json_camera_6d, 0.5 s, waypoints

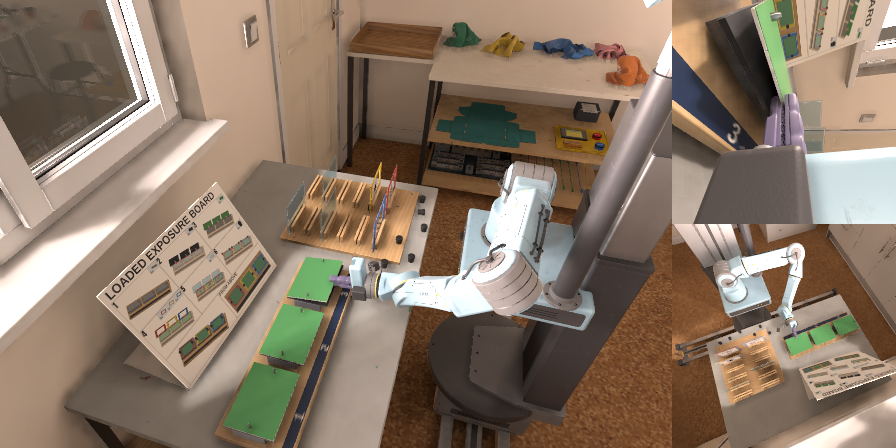R -4 150 1162, -95 -7 31, -14 -78 -61, 2. Base. Camera 1665, -1 -76 -65
{"arm": {"position": [-0.004, 0.150, 1.162], "rotation": [-0.284, 0.623, -0.729, -0.138, -0.779, -0.612], "gripper": 0.002}, "base": [0.000, 0.000, 0.000]}

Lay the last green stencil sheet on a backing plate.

{"arm": {"position": [-0.004, 0.150, 1.162], "rotation": [-0.283, 0.623, -0.729, -0.139, -0.779, -0.612], "gripper": 0.020}, "base": [0.000, 0.000, 0.000]}
